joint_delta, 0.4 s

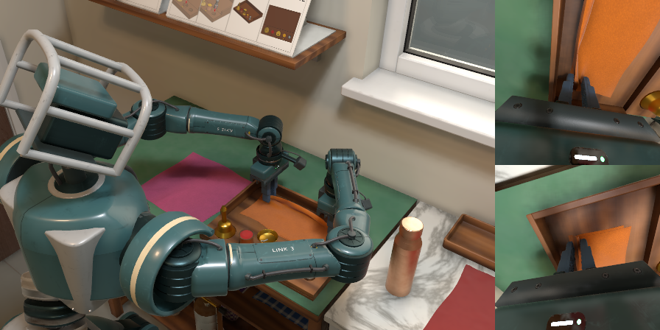R joints 83 44 -86 81 85 -89 -53, 537 -265 26, 0 0 -100, -100 -1 0, 13. L joints 90 -5 -97 52 -85 84 -31, 533 -61 32, 0 0 -100, -100 -2 0, 16. Torso joints 277. Base. Camera -368 -743 983, 61 51 -60, 63 -77 -2

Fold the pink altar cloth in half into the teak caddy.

R520475512454507475478503 L515477511435510522458500 B500500500
